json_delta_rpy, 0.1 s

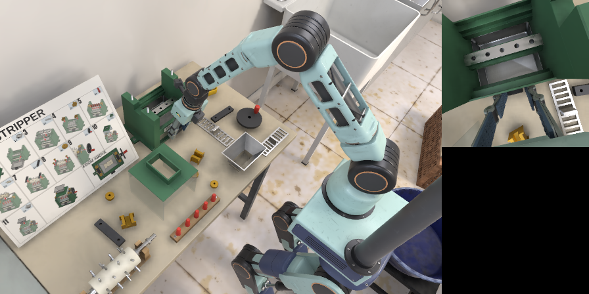R 587 85 798, 26 0 -96, 0 -100 0, 44. Base. Camera 69 656 1749, 31 -52 -80, -75 -65 13

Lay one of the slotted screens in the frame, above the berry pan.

{"arm": {"position": {"x": -6.1, "y": 0.3, "z": 8.0}}}
